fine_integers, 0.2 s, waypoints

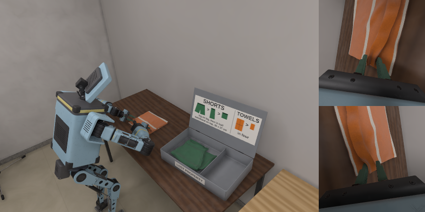R 524 -114 45, 72 25 -65, 67 -2 74, 24. L 535 132 41, 70 -29 -65, -67 3 -74, 28. Base. Camera -355 -1426 1267, 53 66 -53, 74 -66 -9
52395,-11428,4548,17124,18751,10360,2392,53484,13248,4066,-16533,19421,-10514,2788,0,0,0

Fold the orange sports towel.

50303,-11445,4806,17107,18728,10353,2392,51354,13168,4347,-16547,19408,-10515,2788,9,26,0
